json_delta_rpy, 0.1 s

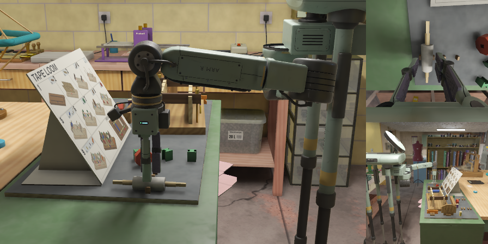R 564 423 921, 0 0 -100, 0 -100 0, 39. Base. Camera 400 1306 1306, 9 -95 -29, -100 -10 0

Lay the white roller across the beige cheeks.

{"arm": {"position": {"x": 0.0, "y": 0.1, "z": -4.8}}}
